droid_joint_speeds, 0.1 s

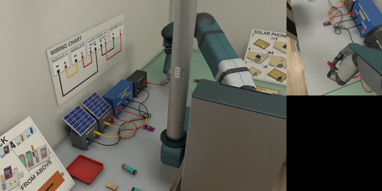R joints -40 59 60 82 -78, 486 323 146, 8 -71 -70, -56 55 -62, 0, tips 18 34 107, 19 53 108, 7 44 63. Torso joints 686. Base. Camera -674 3 811, 76 35 -54, 41 -91 0

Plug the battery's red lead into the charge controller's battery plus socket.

[-0.14, -0.24, 0.32, -0.48, 1.61, 1.00, 0.000, 0.000, 0.000, 0.000, 0.000, 0.000, 0.000, 0.000, 0.000, 0.000, 0.000, 0.000, 0.00]
